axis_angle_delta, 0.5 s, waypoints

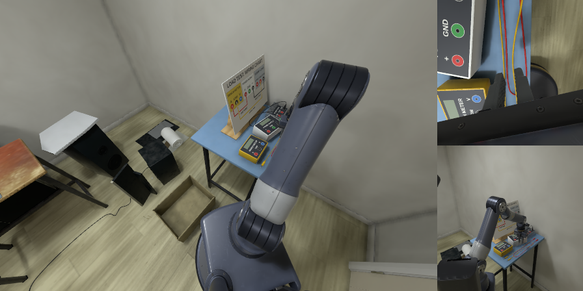R 423 -335 101, 5 -3 -100, -59 -81 -1, 18. Base. Camera 13 134 687, 59 -15 -79, -25 -97 0

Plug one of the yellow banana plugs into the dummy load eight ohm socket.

position: -6.9 11.2 -4.3; rotation: 0.62 0.66 -0.43 33.0
base: 0.0 0.0 0.0
